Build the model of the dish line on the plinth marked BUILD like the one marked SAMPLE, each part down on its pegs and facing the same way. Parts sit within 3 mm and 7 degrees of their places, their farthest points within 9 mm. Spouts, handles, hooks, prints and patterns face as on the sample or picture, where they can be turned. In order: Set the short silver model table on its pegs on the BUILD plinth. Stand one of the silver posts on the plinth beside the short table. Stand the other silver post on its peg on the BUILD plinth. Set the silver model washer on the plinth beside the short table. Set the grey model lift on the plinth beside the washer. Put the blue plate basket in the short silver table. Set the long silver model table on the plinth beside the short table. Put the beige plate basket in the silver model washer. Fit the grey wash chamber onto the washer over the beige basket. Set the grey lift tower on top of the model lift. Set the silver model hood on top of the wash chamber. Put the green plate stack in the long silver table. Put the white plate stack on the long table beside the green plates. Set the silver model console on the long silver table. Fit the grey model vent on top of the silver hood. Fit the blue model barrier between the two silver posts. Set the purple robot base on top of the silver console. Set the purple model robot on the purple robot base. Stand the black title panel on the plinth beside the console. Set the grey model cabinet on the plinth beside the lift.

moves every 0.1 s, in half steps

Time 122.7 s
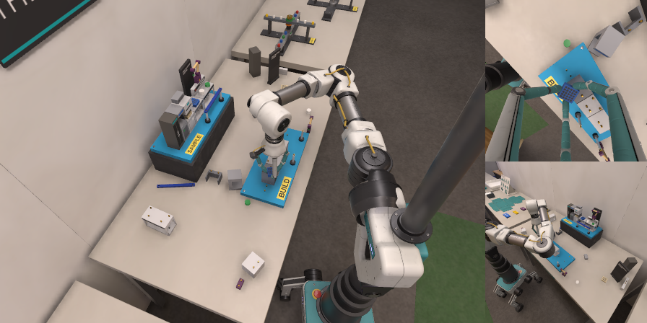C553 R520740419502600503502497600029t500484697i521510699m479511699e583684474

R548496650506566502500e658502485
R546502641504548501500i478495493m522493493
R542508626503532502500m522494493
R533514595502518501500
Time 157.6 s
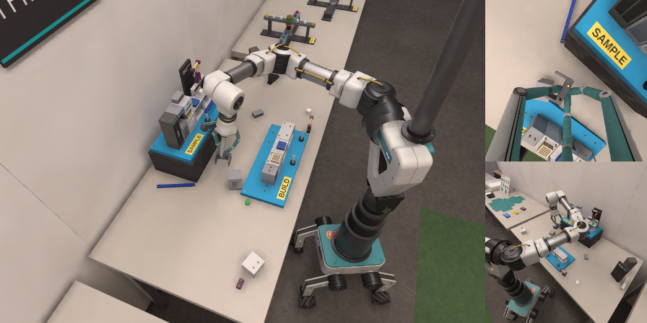C553 R475734438486599503514499599008t500485698i505506697m495506696e531682508

R582464509500418497500
R582480509498414496500
R583490508498412496500
R585496509498412496500
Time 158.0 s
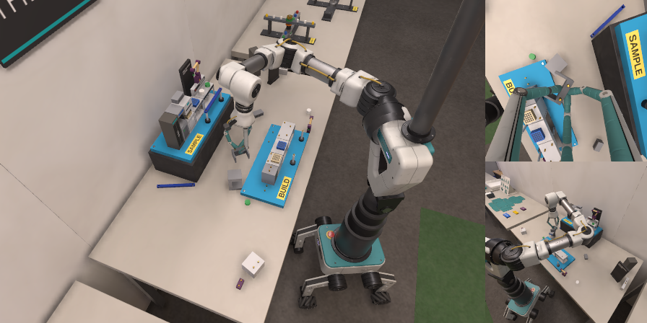C553 R488731439488599496468500595008t500485698i505506697m495506696e538682517

R583500508498412496500i490484493m510484493
R583502508495412497500
R581506507495412497500e547512541
R583510508497422498500
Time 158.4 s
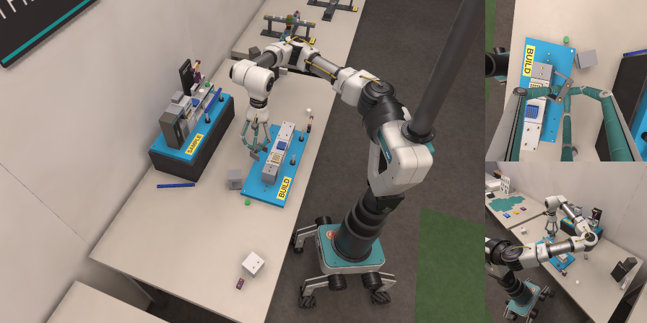C553 R505732440495599488419503559008t500484699i505505696m495506696e546685524

R583514508497436498500
R570520506500460497500
R550524502500480497500i491485494m509485494
R527518500
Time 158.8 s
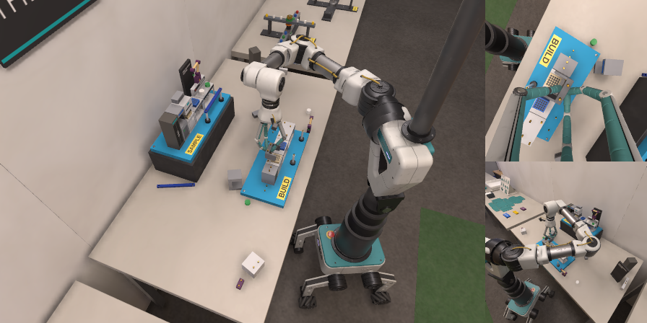C553 R517736441498599486408504538008t500484699i505506696m495506696e552687529

hold
R506500499
hold
hold
R501498498t500520493i492484494m509484494
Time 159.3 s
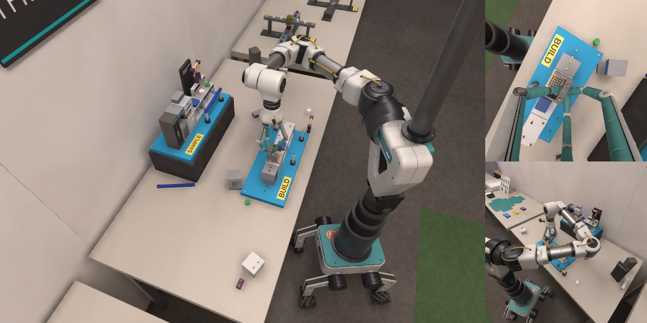C553 R518737442499599486408505538008t500484699i505505696m495506696e553687530

R500502497498500499500
R498506499
R498510499497500500500
R500512500
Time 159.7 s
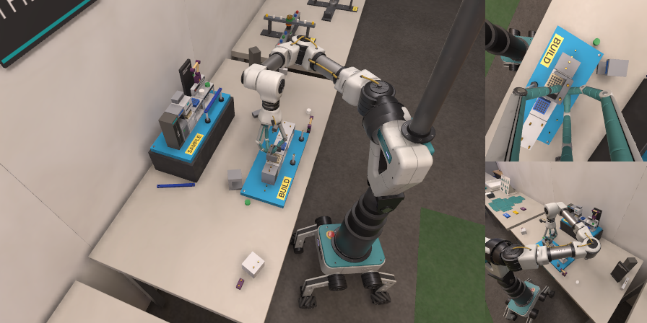C553 R517738442499599485408505538008t500484699i505505696m495505697e554688530

R501512498i492484494m507484494
R502512497
R502512497
R502512497
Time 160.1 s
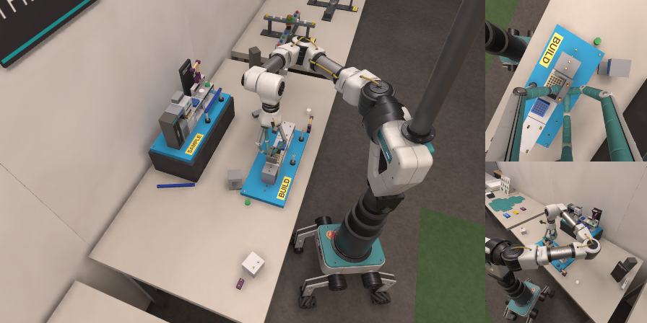C553 R517741442499599484408505538008t500484699i505505696m495505697e554689530

R501510498i493484495
R501510498
R502512497
R504512498
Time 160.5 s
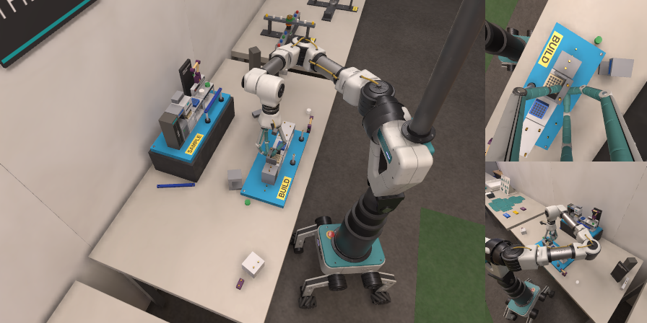C553 R517743442499599484408505538008t500484699i505505697m495505697e555690531

R504510498
hold
Ri494484495m506484495
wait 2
R502502497t500512496i496492497m504492497
R502498497t500501500i500499500m500499500
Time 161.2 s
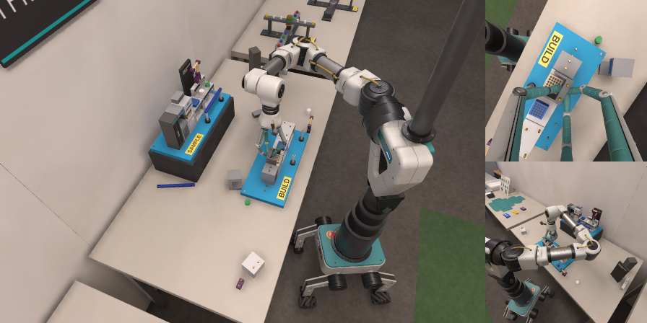C553 R517743442499599484408505538008t500484699i506505697m495505696e555690531

Rt500499500i501500500m499500500
R502496497t500499500i501501500m499500500
R502480497t500498500i502501500m498501500
R499460494t500498500i503501500m497501500
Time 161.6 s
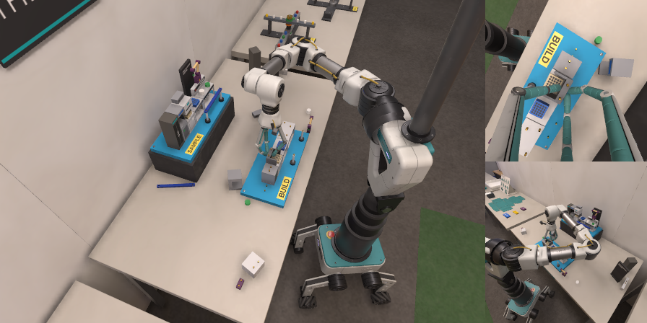C553 R517742442499599484408505538014t500481699i507507697m493507697e555690531

R488442489500498500500t500492500i512505501m488505501
R472436480502494501500t500497500i508503501m492503501
R444452465506482502500t500493501i511505502m489505502e441478455
R420476450510468503500t500490501i512506502m488506502e420480433
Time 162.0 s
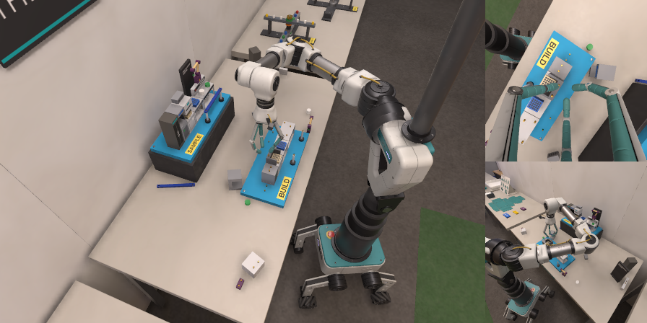C553 R510732438500599486405504531035t500473700i519512699m481512699e548686526

R398510437518454503500t500485500i515508501m485508501
R390534431520446502500i512506500m488506500
R401548436519450504500t500496500
R418550446515460503500
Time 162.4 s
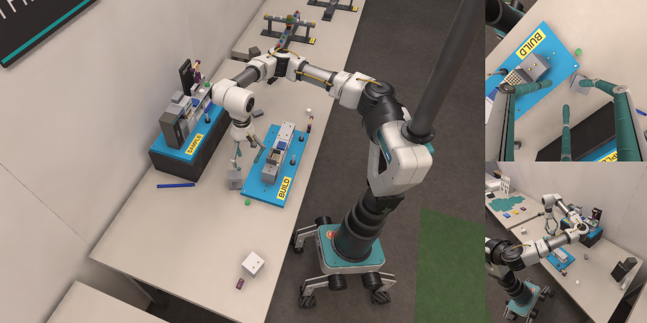C553 R491739427502600497400502502064t500461700i533519699m467519699e531685508

R446546466509476504500i501501500
R468540479
R484526491
hold
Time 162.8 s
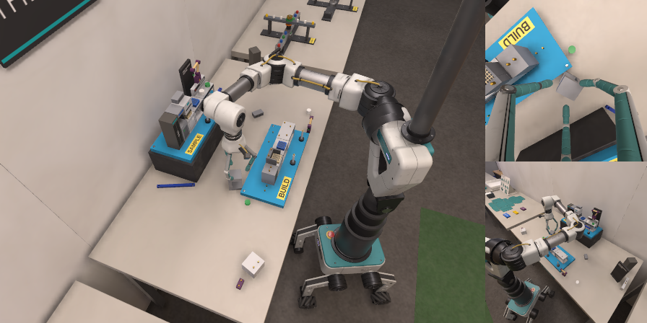C553 R485745424501600501400501494065t500461700i534520699m467519699e526688501

hold
hold
hold
R504516498
R504532498
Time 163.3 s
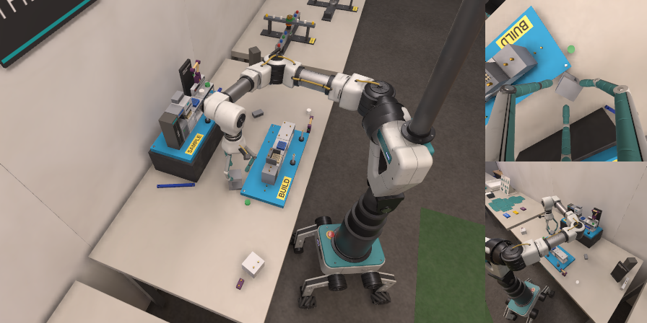C553 R485747424500600500400500494065t500461700i534520699m467519699e526688501

R503542500
R501536498
R501522498
hold
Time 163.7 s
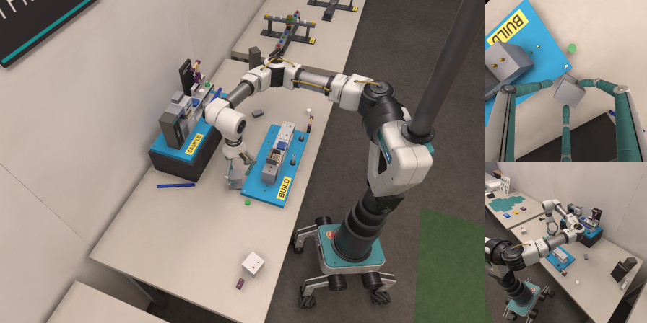C553 R485753424500600500400500494065t500461700i534520699m467519699e526691501

hold
R504498498t500503499i498499500m502499500
Rt500509499i493496500m507496500
Rt500512500i490494500m510494500
Rt500511500i490494500m510494500
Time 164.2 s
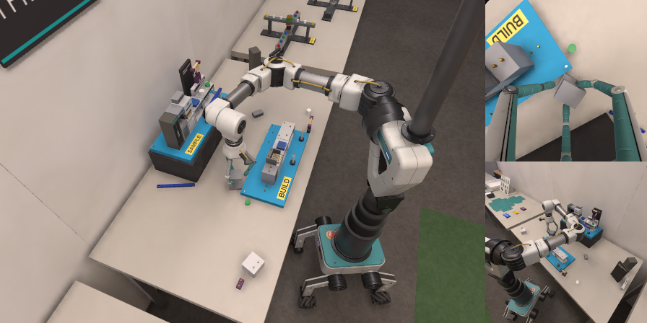C553 R485753424500600500400500494051t500470699i528516699m472516699e526692501

Rt500499500i499500500m501500500
Rt500500499i493497498m507497498
Rt500507497i485492495m516492495
Rt500516496i477487493m524488493
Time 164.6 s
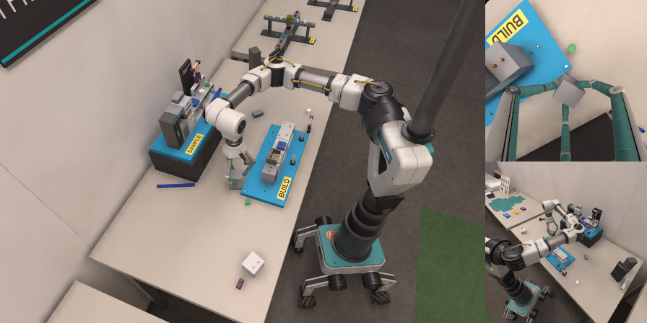C553 R485753424500600500400500494045t500474698i527514699m473513699e526692501

hold
Rt500511497
Ri477490493m523490493
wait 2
R501480498
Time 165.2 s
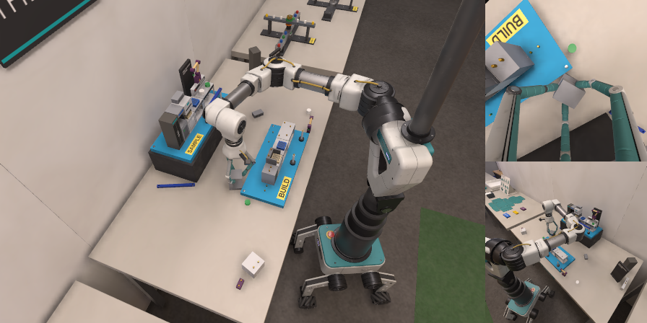C553 R485753424500600500400500494043t500476698i527513699m473513699e526692501

R504458498
R507424497
R511398498e498450499
R523376499e505418503
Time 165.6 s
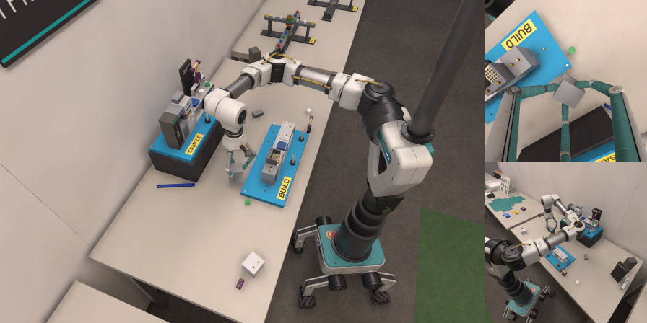C553 R486740424500600500400500494043t500476697i527513699m473513699e526686501

R538368498500504500500e515396510
R567376499500522500500e523406519
R594398499498542499500e535414530
R616440500500556497500i477491493m523491493e539440538
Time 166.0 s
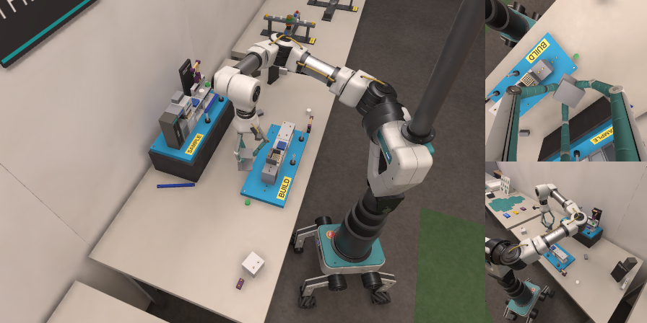C553 R498719424500600500401500510043t500476697i527513699m473513699e529669503

R622478499500558497500e538462540
R609512499500544497500e527496534
R583534498500530497500e519512528
R550542499
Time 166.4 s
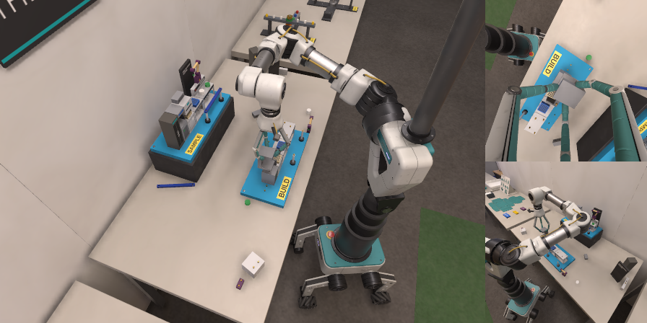C553 R516722424501600499406501535043t500476697i526514699m473513699e534665509

R528540498
R514526498
hold
hold
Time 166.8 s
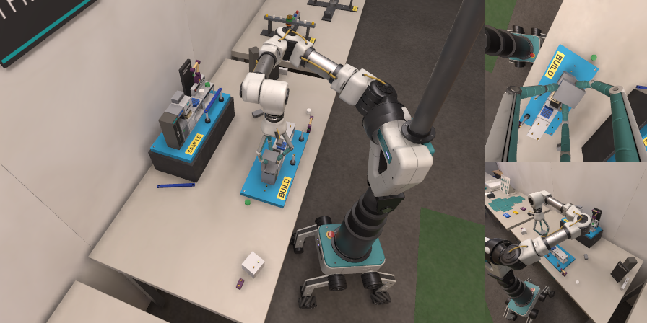C553 R518726424501600499407502536043t500476697i526514699m473513699e535667510

Ri476491493m524491493
hold
R501498498
R503500502
R506504505502500501500
R507504507
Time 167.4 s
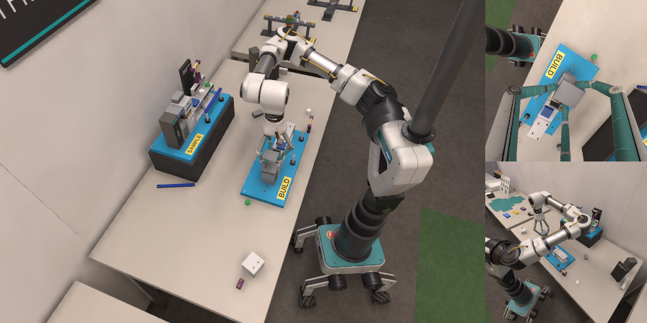C553 R519727425501600499407501536043t500476697i526514699m473513699e535668511

R507506507503500502500
R505508503
R504510501i476492493m525492493
R504510498
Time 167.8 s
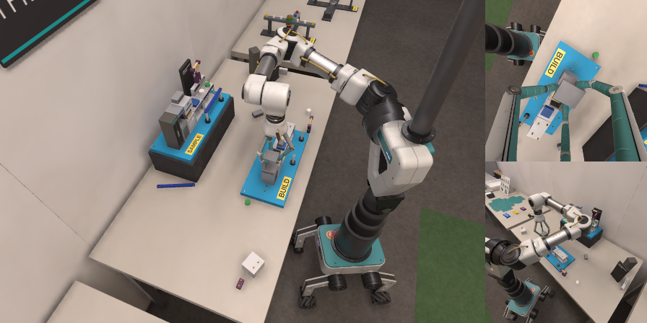C553 R519729426501600501407500536043t500476697i526514699m473513699e536668511

R501510498
R501510498
R501512498
R502514497
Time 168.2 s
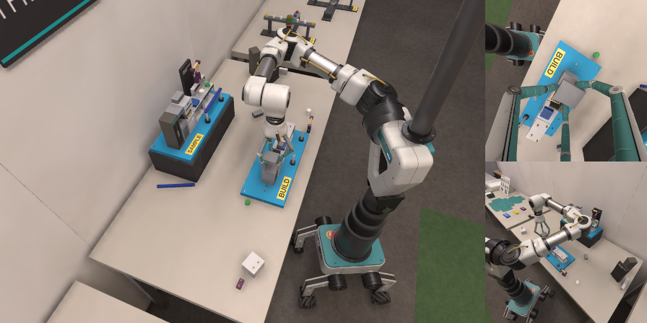C553 R519731426500600500407500536043t500477697i526514699m473514699e535669512

hold
hold
R501506498500500500500
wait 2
R501502498t500505499i485495497m515495497
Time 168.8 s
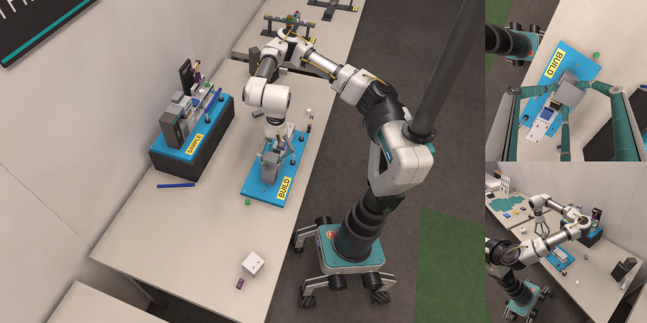C553 R519731426500600500407500536044t500476697i527514699m473514699e535670512

R501500498t500501500i497499500m503499500
Rt500499500i501500500m499500500
R501496498t500499500i501501500m499501500
R501478498t500498500i501501500m499501500
R502454494t500500499i499500500m501500500
R495428472t500494500i504503500m497503500
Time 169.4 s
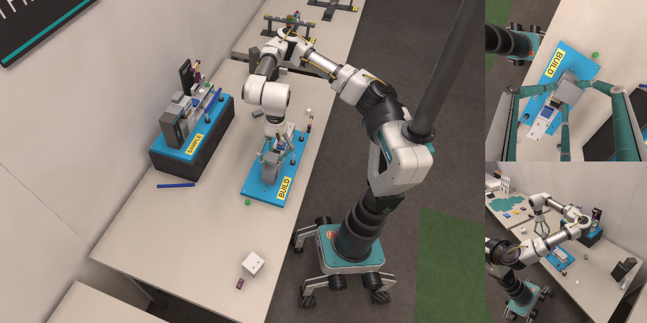C553 R519728426500600500407500536048t500474697i529515699m471514699e535668511

R489420440t500486501i509506500m492506500e470456449
R476456399500498500500t500485502i509506500m491507500e450460415
R470502367500496500500t500490501
R464540351500492500500t500496501
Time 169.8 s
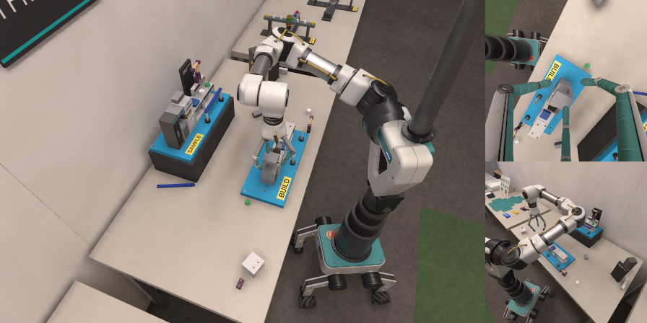C553 R515720411501600500407501535072t500458699i537521699m463521699e527661497

R465552347499490502500
R465556347499490502500
R465556350499490502500t500499500
R464556348499488502500e466526365
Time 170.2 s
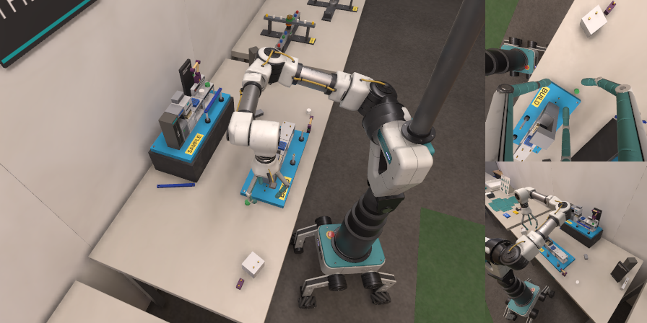C553 R509728387501600501405501531074t500457699i538521699m462522699e516665471

R464558348498488503500e478524363
R464558348498488503500
R466560352498490503500
R467562361497492500500
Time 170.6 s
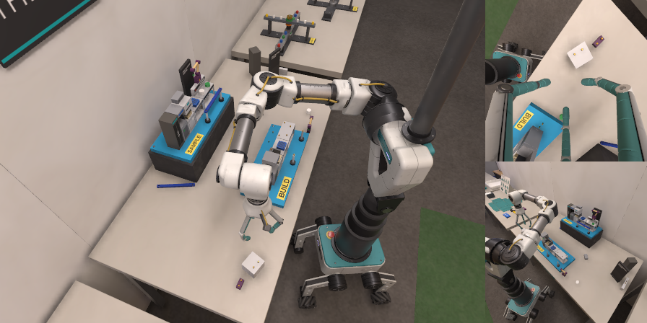C553 R502740357501600501403501523075t500456699i538521699m462522699e513670444

R468562376
R478556408498496503500
R486544441498498503500
R494526474
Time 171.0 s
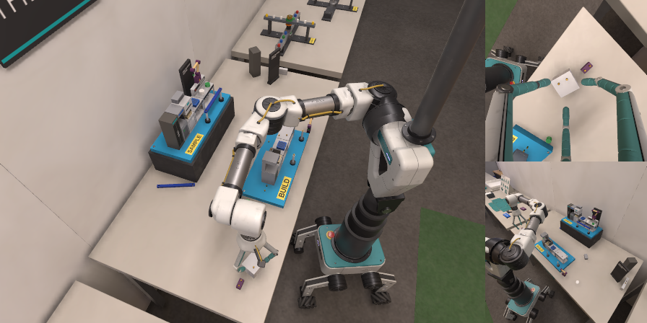C553 R497751339501600501402501520075t500456699i538521699m462522699e515676426

hold
R501502498
hold
hold
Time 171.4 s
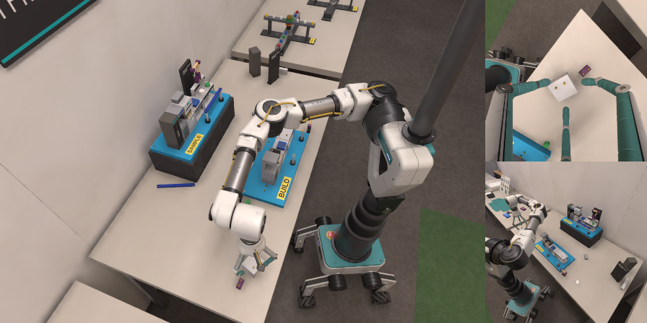C553 R496752337500600500402500520075t500456699i538521699m462522699e515677425

hold
hold
R502498501
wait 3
R503512500
R503524500502500501500
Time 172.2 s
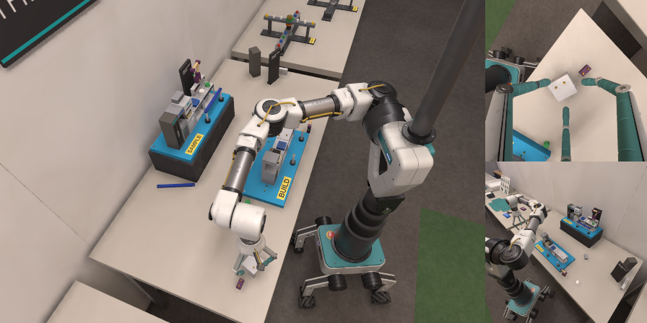C553 R496752338500600500402500520075t500456699i538521699m462522699e515678425

R503540500
R504544498
R504540498
R503530500
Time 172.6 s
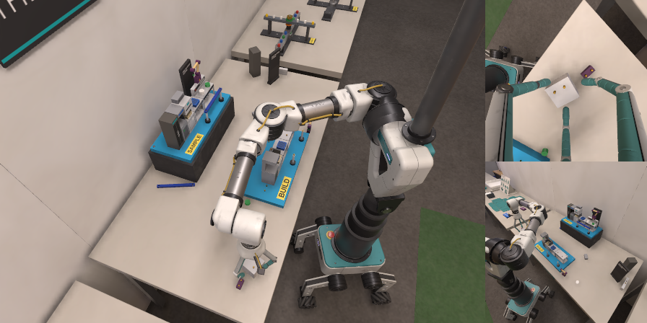C553 R497759338500600500402500520075t500456699i538521699m462522699e515681425

R503516500
hold
hold
R501498498t500503500i498499500m502499500
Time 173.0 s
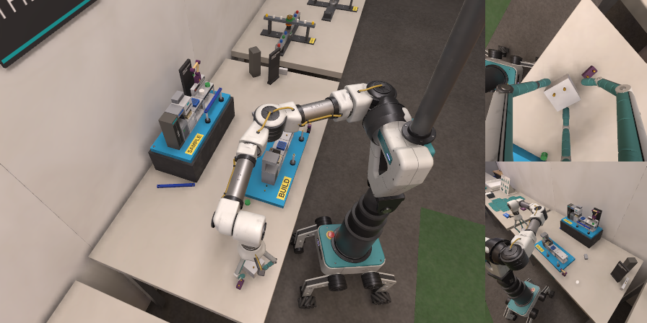C553 R497763338500600500402500520075t500456699i538521699m462522699e515683425

Rt500508500i493496500m507496500
Rt500512500i490495500m510494500
Rt500512500i490495500m510494500
Rt500498500i490495500m499500500
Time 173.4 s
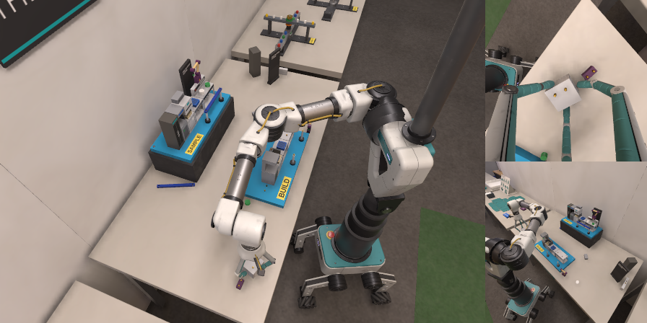C553 R497763338500600500402500520057t500465700i528516699m468520700e515683425

Ri490494501
Rt500508499i495497499m508493498
Rt500517497i489494496m518489496
Rt500522495i483490492m525486493
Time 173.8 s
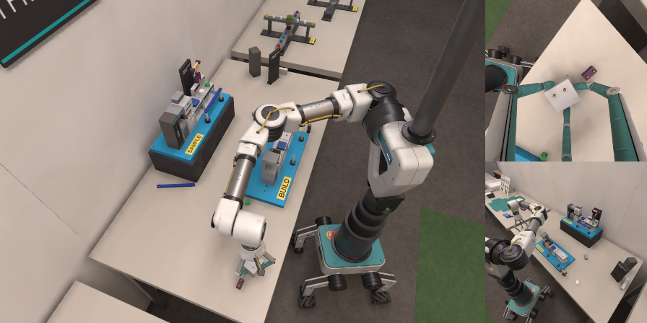C553 R497763338500600500402500520051t500466699i521513699m469520699e515683425

Ri482489493m524483493
Rt500518496
Ri483490494
Rm523482493
hold
R503494500
R503476502
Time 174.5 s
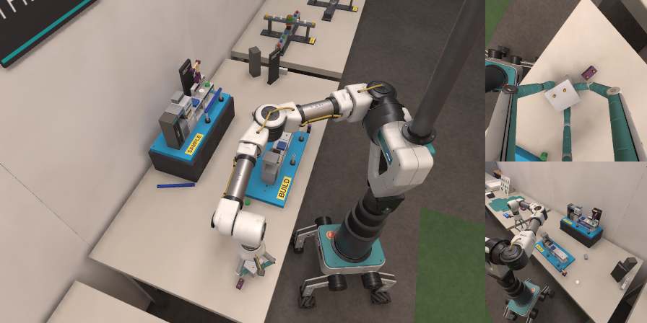C553 R497763338500600500402500520049t500467699i520512698m470520699e515683425

R505452511
R511422533500506500500i483491494m522481493
R518400560500518500500
R524394586500544500500
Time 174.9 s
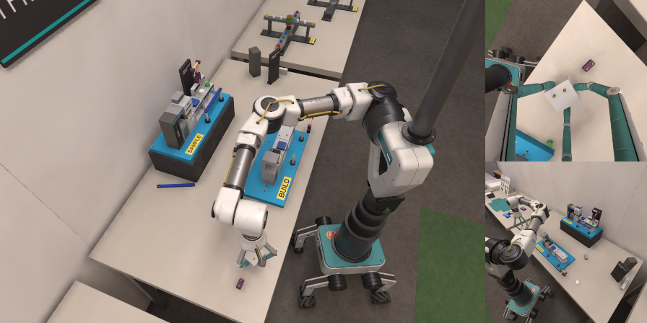C553 R498754341500600500402500522049t500467699i520513698m470520699e514676431

R529404604500568500500
R530424605500586497500
R528438601500592497500
R526448597501596498500e510458596
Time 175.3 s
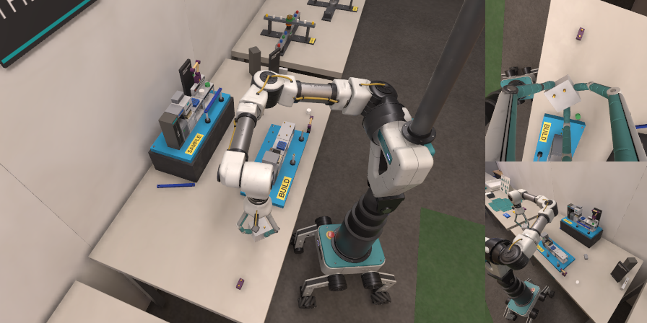C553 R503736361500600499425500566049t500467699i520513698m470520699e513667450

R527454596501596498500
R527456596501598498500i484492495
R529458597501596498500
R527458596501596498500
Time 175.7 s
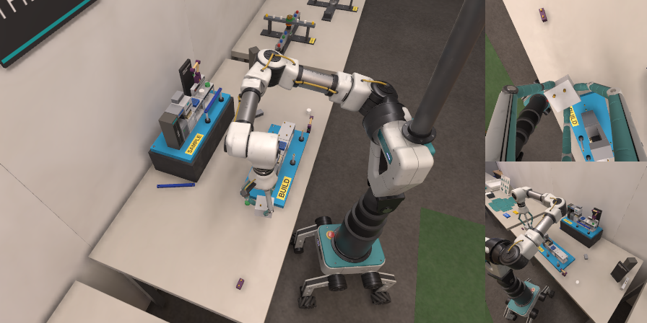C553 R507729379500600499475501597049t500467699i520513698m469520699e517660468

R529458597501596498500
R529458597501598498500e540472598
R529458597501598498500e548470598
R529458597500596497500e553474595
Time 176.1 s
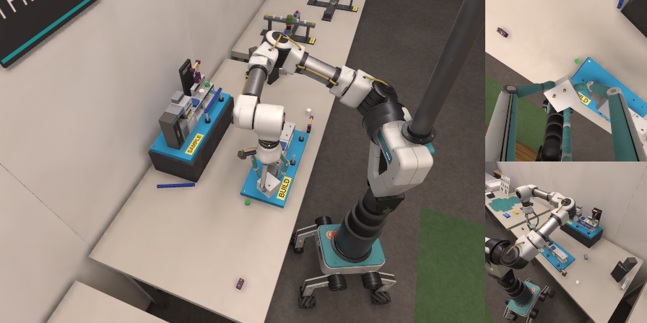C553 R512722397499600499534501594049t500467699i520513698m469520699e524655486

R527458596500596497500e558476594
R529458597501596498500
R528458599501596498500
R530454605501594498500
